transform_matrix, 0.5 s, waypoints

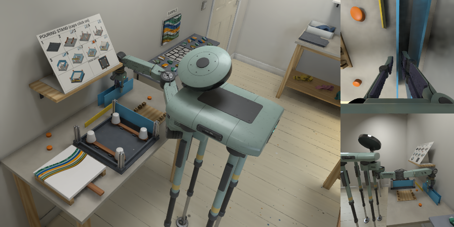R 822 -236 891, 0 0 -100, 100 0 0, 20. Base. Camera -291 1098 2085, 36 -70 -62, -84 -53 11
matrix: 0.005 1.000 -0.004 0.822 1.000 -0.004 0.003 -0.236 0.003 -0.004 -1.000 0.891; gripper: 0.020
base: 0.000 0.000 0.000

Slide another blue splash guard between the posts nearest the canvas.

matrix: 0.005 1.000 -0.003 0.823 1.000 -0.005 0.003 -0.236 0.003 -0.003 -1.000 0.891; gripper: 0.000
